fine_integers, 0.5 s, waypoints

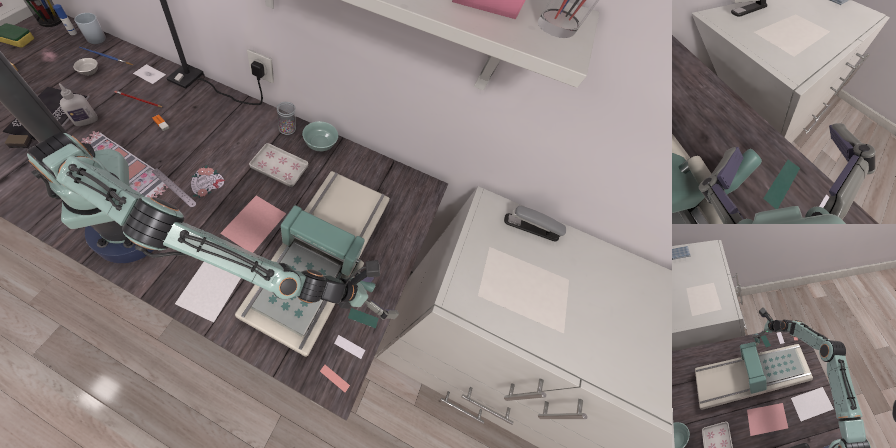R 538 -367 111, 79 -12 -60, 11 -94 33, 92. Camera 313 -538 822, 22 45 -87, 95 -30 8
53810,-36689,11106,25786,3588,12441,9200

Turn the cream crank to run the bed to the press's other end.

55419,-35426,3836,24203,5545,15228,9200
